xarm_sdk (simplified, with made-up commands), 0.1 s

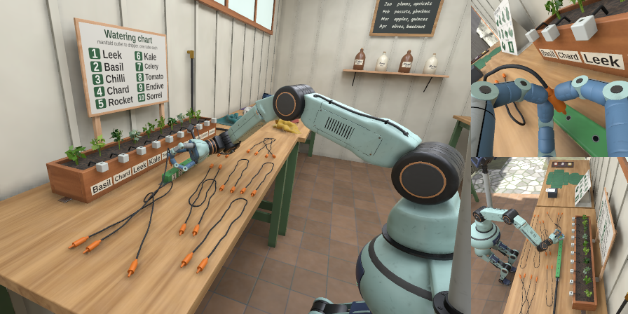R 694 70 82, 41 90 -13, 42 -32 -85, 7, tips 0 -10 130, 13 8 132, -9 0 131. Base. Camera 63 679 418, 47 -81 -35, -85 -52 6
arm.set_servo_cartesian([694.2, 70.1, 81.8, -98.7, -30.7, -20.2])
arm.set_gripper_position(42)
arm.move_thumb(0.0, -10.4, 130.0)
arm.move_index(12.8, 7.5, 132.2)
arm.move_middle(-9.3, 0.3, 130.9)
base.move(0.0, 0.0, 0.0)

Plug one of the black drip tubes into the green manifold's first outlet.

arm.set_servo_cartesian([694.4, 70.9, 78.5, -98.7, -30.6, -20.3])
arm.set_gripper_position(0)
arm.move_thumb(0.0, -8.4, 129.0)
arm.move_index(2.8, 0.5, 125.2)
arm.move_middle(-1.3, 2.3, 126.9)
